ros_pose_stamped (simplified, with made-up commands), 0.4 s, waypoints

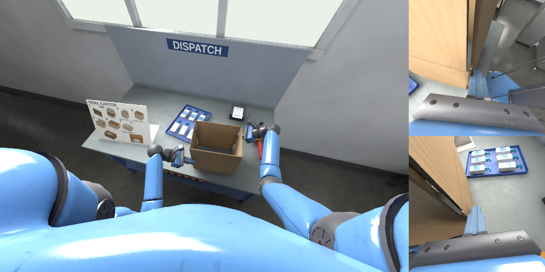R 582 -142 157, 13 75 -64, 99 -17 0, 0. L 383 108 156, 9 -76 -65, -99 -12 0, 0. Base. Camera 99 8 901, 53 6 -85, 11 -99 0
right_pose: {position: {x: 0.5819, y: -0.1419, z: 0.1570}, orientation: {x: -0.694, y: -0.583, z: -0.322, w: 0.272}}
right_gripper: {position: 0.0000}
left_pose: {position: {x: 0.3831, y: 0.1076, z: 0.1557}, orientation: {x: 0.679, y: -0.602, z: 0.314, w: 0.279}}
left_gripper: {position: 0.0000}
base: {forward: 0.0000, left: 0.0000, turn_left: 0.000}

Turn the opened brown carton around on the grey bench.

right_pose: {position: {x: 0.5352, y: -0.1587, z: 0.1566}, orientation: {x: -0.716, y: -0.553, z: -0.337, w: 0.259}}
left_pose: {position: {x: 0.4240, y: 0.1246, z: 0.1562}, orientation: {x: 0.690, y: -0.588, z: 0.321, w: 0.275}}
left_gripper: {position: 0.0004}
